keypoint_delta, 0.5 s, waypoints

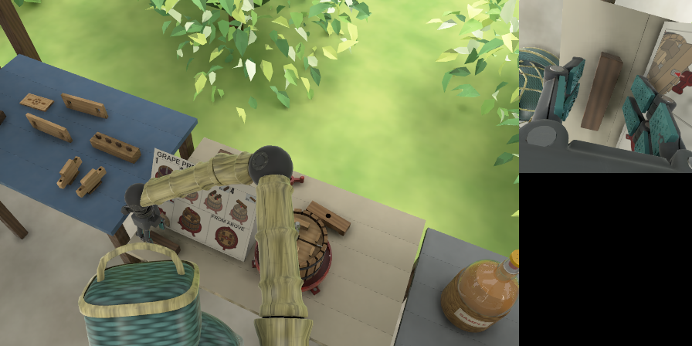R -380 1388 749, -1 100 1, 49 0 87, 60. Base. Camera 2207, 0 81 59, 100 0 0

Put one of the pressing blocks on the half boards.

R501532502501500498502501497 B500500500
